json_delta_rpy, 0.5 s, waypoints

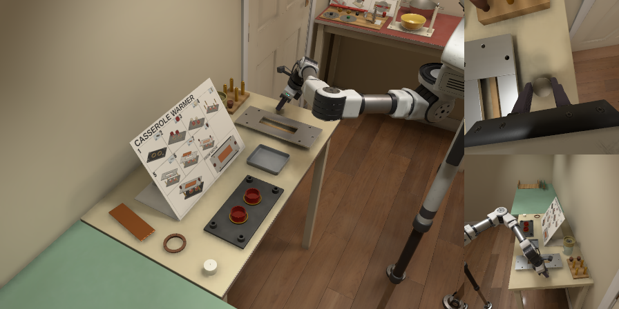R 790 -10 35, 42 6 -91, 15 -99 0, 37. Base. Camera 123 1260 1011, 44 -61 -66, -82 -58 -1

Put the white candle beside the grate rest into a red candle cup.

{"arm": {"position": {"x": -2.1, "y": 4.7, "z": 15.9}, "grip": 0.24}}
